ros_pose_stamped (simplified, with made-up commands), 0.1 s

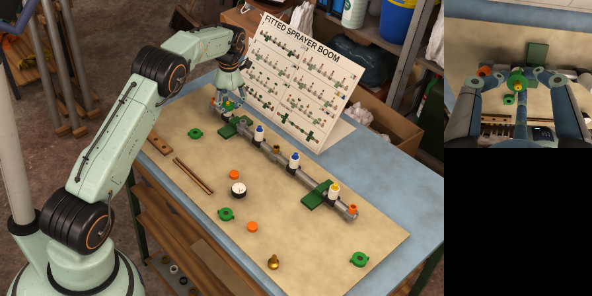R 597 221 89, 0 1 -100, -42 -91 0, 33, tips 0 -25 147, 24 6 146, -14 19 146. Base. Camera -195 -682 1104, 46 54 -71, 76 -65 0
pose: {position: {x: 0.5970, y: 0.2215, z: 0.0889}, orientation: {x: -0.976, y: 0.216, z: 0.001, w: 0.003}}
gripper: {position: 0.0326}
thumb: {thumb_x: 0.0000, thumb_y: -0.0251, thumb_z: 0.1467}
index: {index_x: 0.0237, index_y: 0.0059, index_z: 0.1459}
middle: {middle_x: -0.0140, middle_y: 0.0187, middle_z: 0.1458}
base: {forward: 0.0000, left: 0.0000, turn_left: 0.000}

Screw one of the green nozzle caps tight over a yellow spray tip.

pose: {position: {x: 0.5960, y: 0.2220, z: 0.0897}, orientation: {x: -0.982, y: 0.190, z: 0.001, w: 0.003}}
gripper: {position: 0.0386}
thumb: {thumb_x: 0.0000, thumb_y: -0.0291, thumb_z: 0.1467}
index: {index_x: 0.0272, index_y: 0.0074, index_z: 0.1459}
middle: {middle_x: -0.0176, middle_y: 0.0207, middle_z: 0.1457}
